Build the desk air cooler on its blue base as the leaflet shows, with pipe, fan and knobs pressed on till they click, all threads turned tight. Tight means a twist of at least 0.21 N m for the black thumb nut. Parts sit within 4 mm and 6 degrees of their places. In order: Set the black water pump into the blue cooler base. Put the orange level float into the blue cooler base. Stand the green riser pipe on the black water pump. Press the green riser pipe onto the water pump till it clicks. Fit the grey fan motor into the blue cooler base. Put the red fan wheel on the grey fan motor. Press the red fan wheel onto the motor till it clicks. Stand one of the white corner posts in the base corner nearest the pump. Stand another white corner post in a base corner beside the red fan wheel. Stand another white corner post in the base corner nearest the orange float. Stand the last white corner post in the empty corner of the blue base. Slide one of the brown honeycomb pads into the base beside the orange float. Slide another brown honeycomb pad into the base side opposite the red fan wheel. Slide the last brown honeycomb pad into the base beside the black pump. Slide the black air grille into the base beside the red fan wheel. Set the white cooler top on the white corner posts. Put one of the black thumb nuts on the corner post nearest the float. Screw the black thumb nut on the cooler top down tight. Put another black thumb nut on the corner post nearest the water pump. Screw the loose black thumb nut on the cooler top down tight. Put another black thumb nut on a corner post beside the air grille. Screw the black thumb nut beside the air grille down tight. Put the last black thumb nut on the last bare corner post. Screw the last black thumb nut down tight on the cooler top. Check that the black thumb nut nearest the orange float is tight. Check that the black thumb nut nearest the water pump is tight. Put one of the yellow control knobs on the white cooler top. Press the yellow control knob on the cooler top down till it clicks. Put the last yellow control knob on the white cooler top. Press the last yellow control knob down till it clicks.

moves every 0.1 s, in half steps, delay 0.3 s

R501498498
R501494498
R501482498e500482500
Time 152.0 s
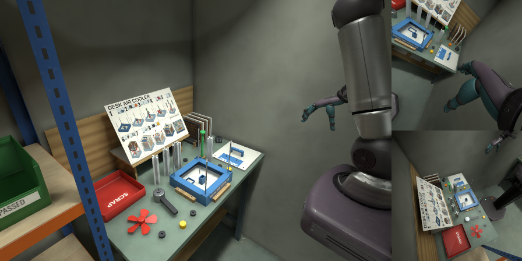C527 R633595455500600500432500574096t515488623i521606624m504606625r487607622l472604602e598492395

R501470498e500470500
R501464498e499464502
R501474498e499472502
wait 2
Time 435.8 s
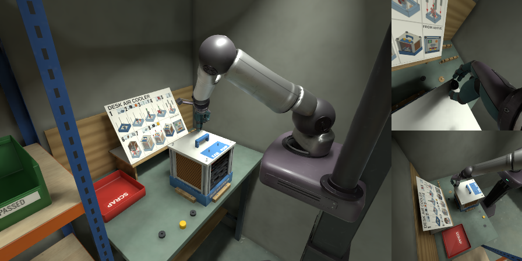C527 R506621495500600500509500600035t515522624i524571626m506572625r490540566l478539560e517519395

R504502500500524500500t500504500i500494500m500495500
R502500501500550500500t500499500i500499500m500495500
R502500501500586500500m500495500
R500500500500616500500m500494500
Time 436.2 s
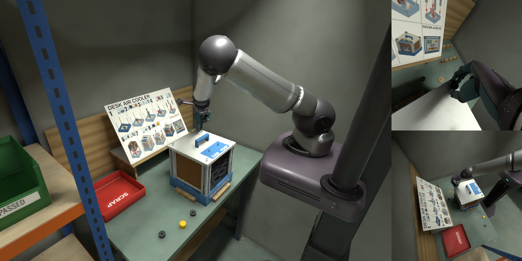C527 R506622495500600501510500599023t515527624i524565626m506565626r490540566l478539560e517519395

R500498500500638500500t501508499i499494499m500498499r500500499
R501498498500648500500t502516497i499491498m500495497r500500497l501500498
R501498498500652500500t503521495i499489497m500493496
R503498499501654498500t504519495m500491496r500500497l501500497
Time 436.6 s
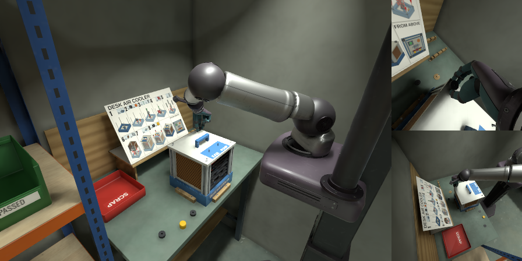C527 R507622495499600500550501586023t514525624i524564626m506561627r490540566l478539560e510535388

R502498501500654500500r500500497
R503498502498656499500t505517495l501500498
R503498502497656501500r500500497l500500498
R505498503497654501500e544484663
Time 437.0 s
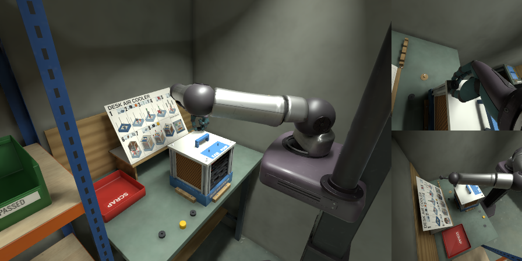C527 R506622495499600501597501526019t513528624i525562626m507562626r490540563l479539557e506551399

R505498503497654501500t506517495m499491496r500501497l500500498e558454650
R505496503497654501500e570428639
R505496503498654503500t506518495r500501498l501501498e569424617
R505496503498656503500
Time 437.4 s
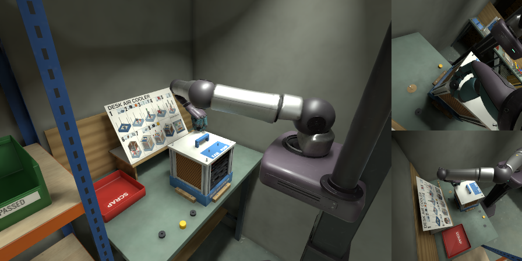C527 R506622494500600501586501448019t513528624i525562626m507562626r490540560l479540555e509554422

R505496503498656503500
R505496503499656502500i497490497r500501499l500501499
R507496504499656502500
R508496502499656502500
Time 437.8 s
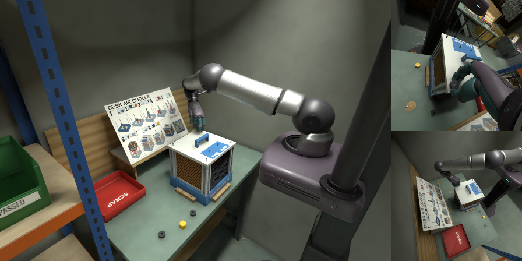C527 R506622494500600501523501403019t514528624i525562626m506561625r490541558l479540552e518543439

R506496501498656503500r499501499l500501499
R506496501498656503500
R507496500499656502500
R507496500499658502500
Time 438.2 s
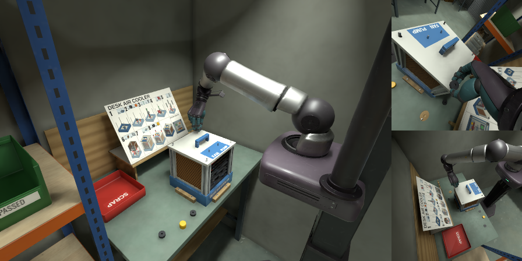C527 R506622495500600501447501415019t514528624i523562626m506561625r490542557l478541552e522535441

R507496500500658500500
R507498500502656501500e486450388
R507496497502656501500
R507496497502648501500e483472375
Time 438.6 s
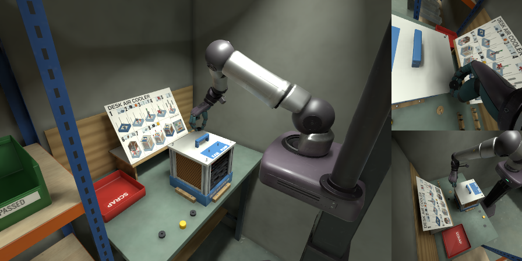C527 R506622495500600500402500479019t515528624i523563626m506561625r489542556l478542551e522524433

R507496497502612501500
R507496497502568501500
hold
hold
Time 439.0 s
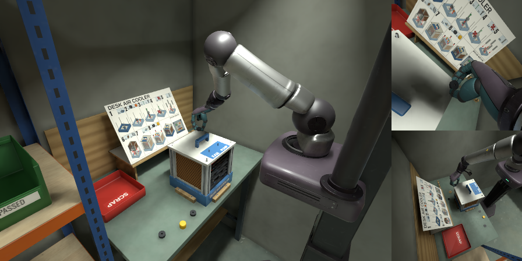C527 R506622495500600500416500555019t516528625i523563626m506561625r489542556l478542551e520517416

hold
hold
R502494497500498500500t502513496i499491497m500494497
R502490497500490500500t501504499i500497499m500498499
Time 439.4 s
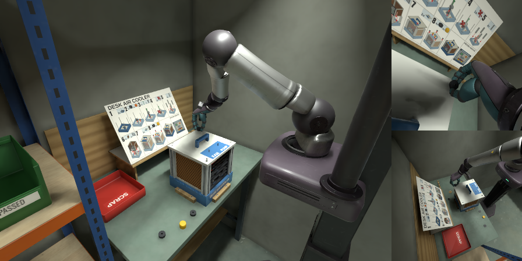C527 R506622495500600500429500571019t516528624i523563626m506561625r489542556l478542551e519516409

R502490497500470500500t500499500i500501500m500501500
R502490497500446500500t500496500i499503500m500503500
R501492498500410500500t500495500i499504500m500504500
R503496499500380500500t500492500i500509499m500509499r500500503l501498502e512524599
R503498502500358500500t499497500i500506499m500509499r500499504l500499503
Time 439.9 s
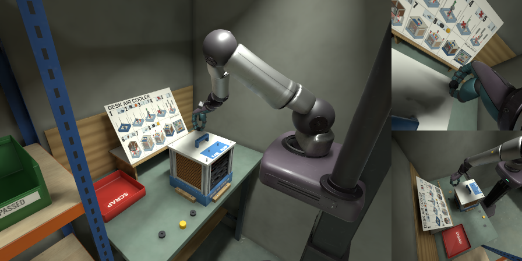C527 R506622495500600500426500568021t516527624i524565626m506563626r489542556l478542551e520516410

R506500501500348500500i501503499m500506499r500498507l500499504
R509500501500344500500m500501500r500500504l500499503
R509498501499342502500i500499500m500498500r500500503l501497504e508566594
R507498500499342502500r500500502l501498503
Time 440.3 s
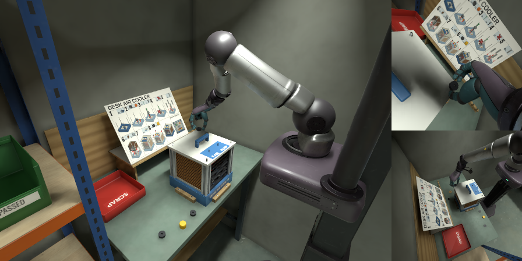C527 R506621495500600501402500521036t516521625i523572626m506571625r490542559l478541553e521518422

R507498500497342501500r500500502
R505500499498344499500r500500502l501500501
R504500500498344499500l500501501
R503498499498344499500r500499501
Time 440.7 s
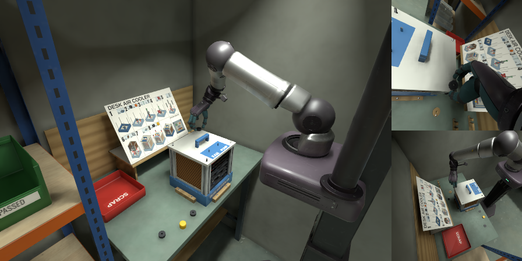C527 R506621495500600501418501443035t515522624i524572625m506572625r490541564l478538558e523527436

R503498499498344499500
R503498499501344498500l501500501
R501498498501344498500
R501498498501344498500
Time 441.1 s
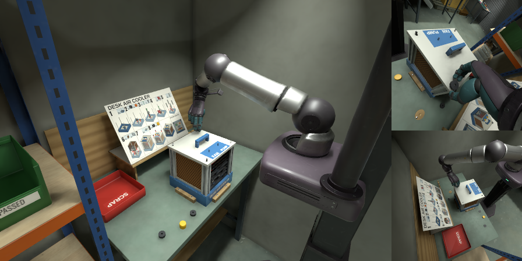C527 R506621495499600501486501401035t515522624i523572625m506571625r490541565l478539559e522537442

R498498499501342498500
R501498498499342497500e453498373
R501498498499342497500e450514343
R503498499499342497500e453530326
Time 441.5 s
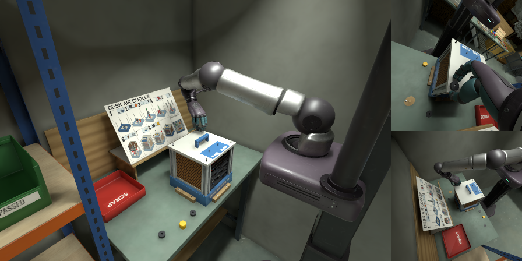C527 R506621495499600501562501422035t515522624i523572625m506571625r490540566l479539560e516542436

R503496499501346498500e464534324
R503496499503374499500
R504496500503406499500
R506498501503446499500
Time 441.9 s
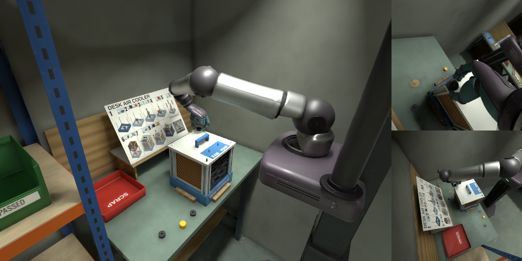C527 R506622495499600500600501491035t515522624i523572625m506571625r490540566l479539560e509543415

R505500503503472499500
hold
hold
hold
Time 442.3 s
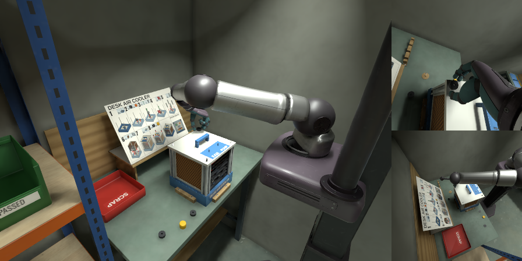C527 R506621494500600499588501547035t515522624i523572625m506571625r490540566l479539560e507545398

hold
R503500499t500505500i500495500m500496500
R501502498
Rt500505500i500495500m500496500
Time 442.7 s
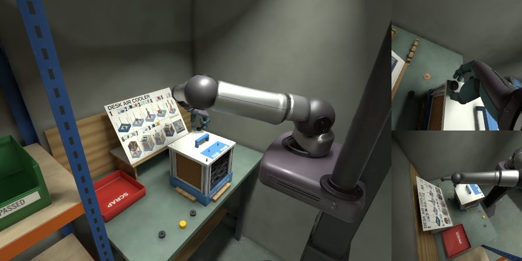C527 R506621495500600500586500551035t515522624i523572625m506571625r490540566l479539560e507545396

R501502498500504500500t500505500i500495500m500496500
R503500499500524500500t500505500i500495500m500496500
R504500500499550502500t500499500i500497500m500496501
R503500502499584502500t500501499m501500500
